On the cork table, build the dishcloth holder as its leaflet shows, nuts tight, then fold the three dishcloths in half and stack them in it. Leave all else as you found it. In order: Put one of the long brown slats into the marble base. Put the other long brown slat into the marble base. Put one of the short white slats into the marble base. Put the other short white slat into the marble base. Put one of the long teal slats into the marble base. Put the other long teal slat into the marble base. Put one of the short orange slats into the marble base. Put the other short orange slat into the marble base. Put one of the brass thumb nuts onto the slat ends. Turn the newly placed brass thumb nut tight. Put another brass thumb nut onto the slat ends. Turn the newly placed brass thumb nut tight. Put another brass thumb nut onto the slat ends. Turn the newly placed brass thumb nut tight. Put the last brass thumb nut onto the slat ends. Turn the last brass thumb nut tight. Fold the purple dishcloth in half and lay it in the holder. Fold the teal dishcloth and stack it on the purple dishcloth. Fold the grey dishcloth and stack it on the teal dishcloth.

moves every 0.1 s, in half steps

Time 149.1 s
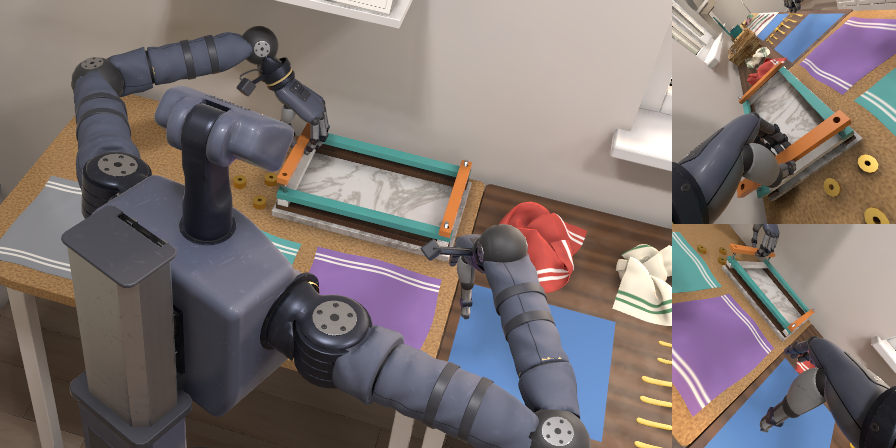C543 R577801535500600500497500600096t515488623i521606624m504606625r487607622l472604602e591767433 L508813637500600500407500536016t515470624i521438626m504439626r488440621l473442609e412774625

L500508500
L500508500
L500508500t499471488r500505498e496496499
L500508500
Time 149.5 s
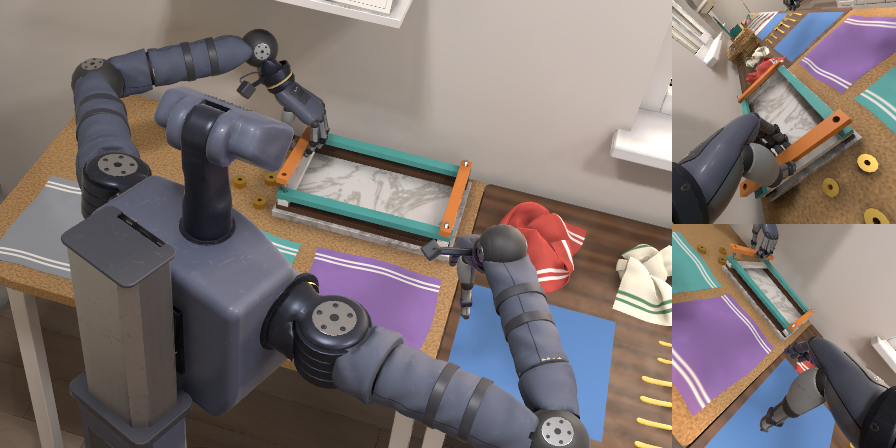C543 R577801535500600500497500600096t515488623i521606624m504606625r487607622l472604602e591767433 L508815637500600500407500536016t515470624i522439626m504439626r488440621l473442609e412774625

L500506500
L500506500
L500508500
L500508500
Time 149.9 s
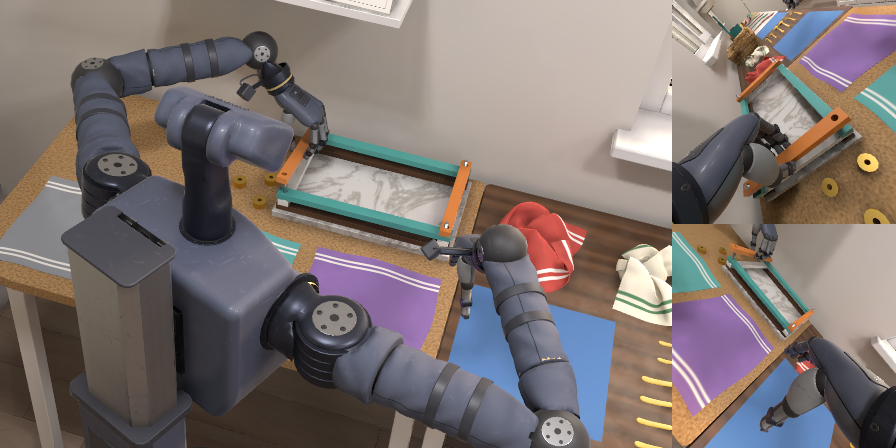C543 R577801535500600500497500600096t515488623i521606624m504606625r487607622l472604602e591767433 L508816637500600500407500536016t515470624i522439626m504439626r487441620l473442609e412774625

L501506498
L501508498
L500510500
L500500500500500500500t500471489m500507497r501502499
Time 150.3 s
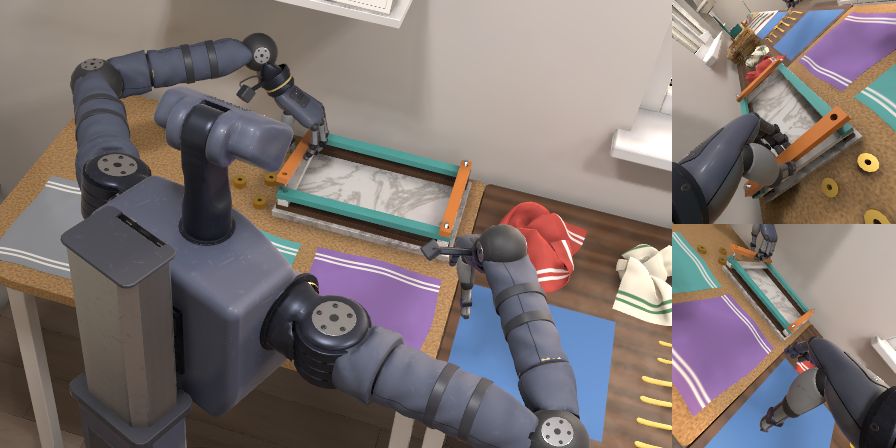C543 R577801535500600500497500600096t515488623i521606624m504606625r487607622l472604602e591767433 L508817637500600500407500536016t515470624i522439625m504439626r488441620l473442609e412775625

hold
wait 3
Lm500508496r500501500
hold
L501498498503500500500
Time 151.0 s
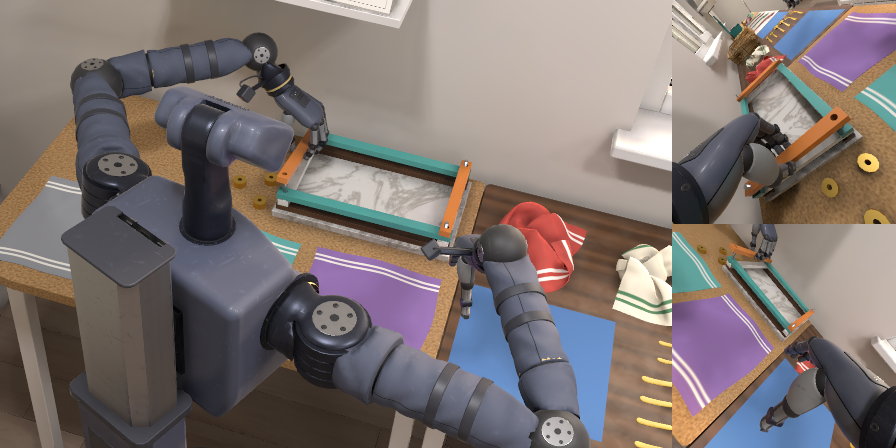C543 R577801535500600500497500600096t515488623i521606624m504606625r487607622l472604602e591767433 L508817637500600500407500536016t515470624i522439626m504439626r488441620l473442609e411775625

L500496497506500499500
L500494497506500499500
L500492497504500498500
L500492497505498497500
